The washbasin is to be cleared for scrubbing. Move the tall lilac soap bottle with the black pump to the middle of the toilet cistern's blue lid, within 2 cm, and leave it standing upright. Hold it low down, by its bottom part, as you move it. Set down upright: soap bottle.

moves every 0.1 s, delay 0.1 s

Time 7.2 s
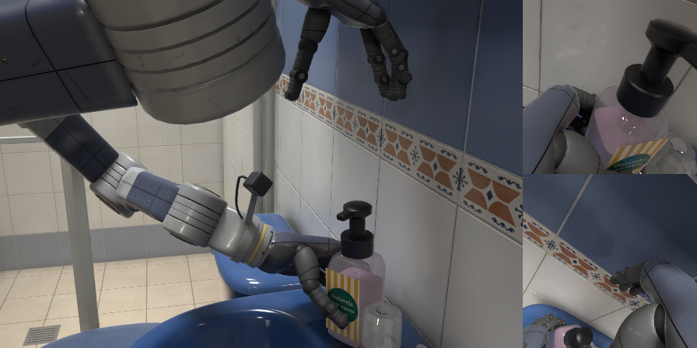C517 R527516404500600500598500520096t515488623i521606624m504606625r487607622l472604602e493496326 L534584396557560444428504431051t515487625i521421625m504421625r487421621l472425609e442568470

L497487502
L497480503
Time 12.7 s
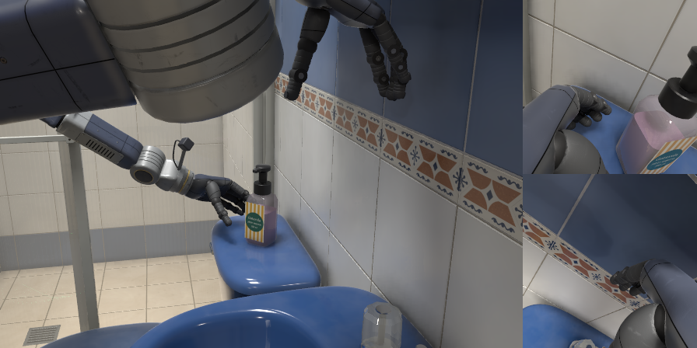C517 R527516404500600500598500520096t515488623i521606624m504606625r487607622l472604602e493496326 L490603529566561456444501417089t515506624i521401626m504401626r487401622l472402606e380532515

L474479516e488471502
L480482512
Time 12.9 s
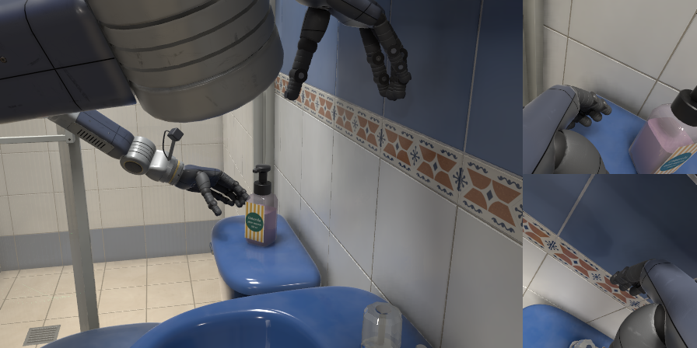C517 R527516404500600500598500520096t515488623i521606624m504606625r487607622l472604602e493496326 L485599533566561456444501417088t515505625i521401626m504401626r487401622l472401605e376525516

L486487507
L493493504
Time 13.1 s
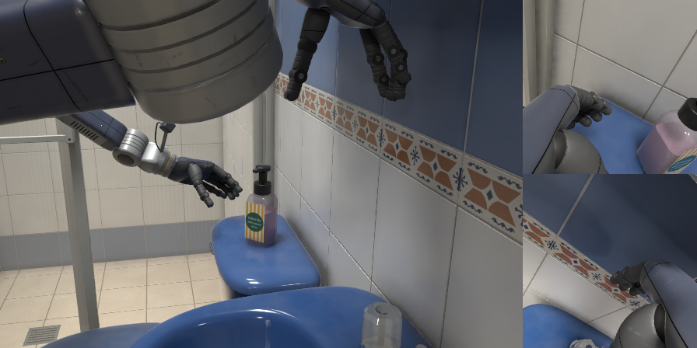C517 R527516404500600500598500520096t515488623i521606624m504606625r487607622l472604602e493496326 L481595536566561456444501417088t515505624i521401626m504401626r487401622l472401605e374520516

hold
hold
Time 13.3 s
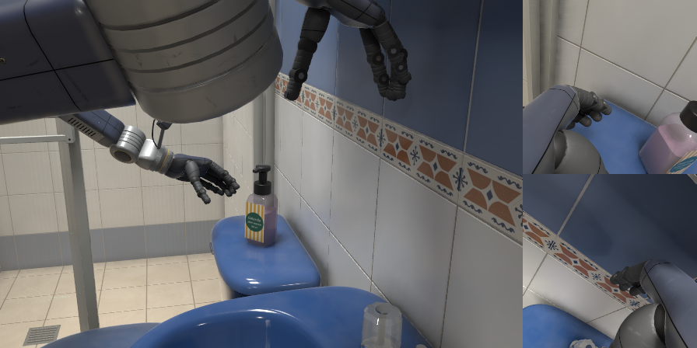C517 R527516404500600500598500520096t515488623i521606624m504606625r487607622l472604602e493496326 L480594537566561456444501417088t515505624i521401626m504401626r487401622l472401605e373518516

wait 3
L499499498
L499499497
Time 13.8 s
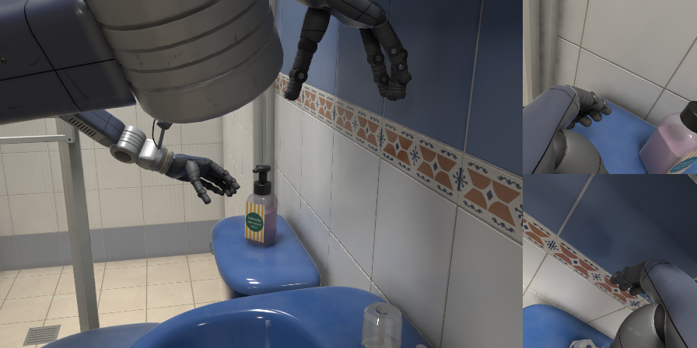C517 R527516404500600500598500520096t515488623i521606624m504606625r487607622l472604602e493496326 L480594537565561456443501418088t515505624i521401626m504401626r487401622l472401605e374517516

hold
hold
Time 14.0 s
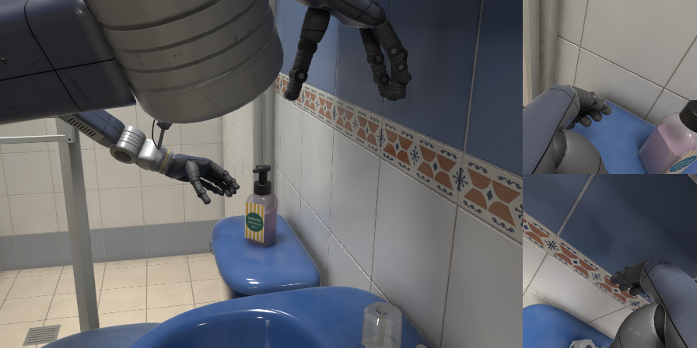C517 R527516404500600500598500520096t515488623i521606624m504606625r487607622l472604602e493496326 L480595536565561456443501418088t515505624i521401626m504401626r487401622l472401605e373518516

hold
hold
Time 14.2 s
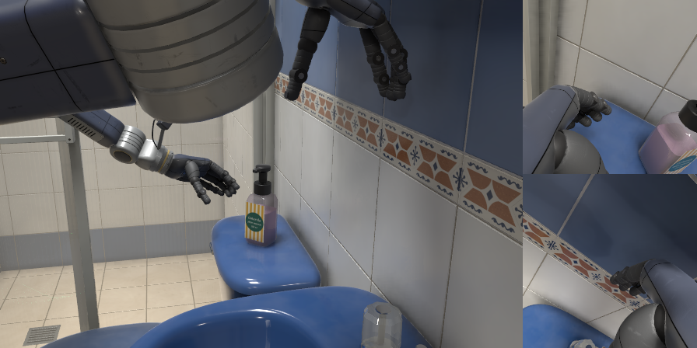C517 R527516404500600500598500520096t515488623i521606624m504606625r487607622l472604602e493496326 L480595536566561456443501418088t515505624i521401626m504401626r487401622l472401605e373518516

hold
hold
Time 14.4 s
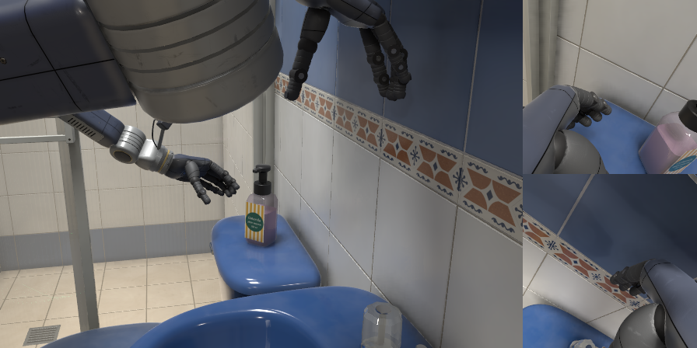C517 R527516404500600500598500520096t515488623i521606624m504606625r487607622l472604602e493496326 L480595536566561456443501418088t515505624i521401626m504401626r487401622l472401605e373518516

hold
hold
